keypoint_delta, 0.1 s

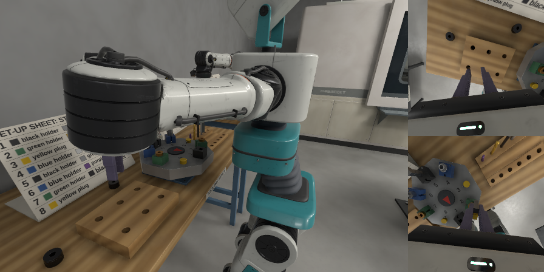R -2 256 916, 0 100 1, 91 0 41, 16. L -227 280 475, 0 100 0, 2 0 100, 30. Base. Camera 472, 1 35 94, 100 -2 0

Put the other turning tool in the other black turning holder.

R497504439518500498481500497 L500500500500500500500500500 B500500500
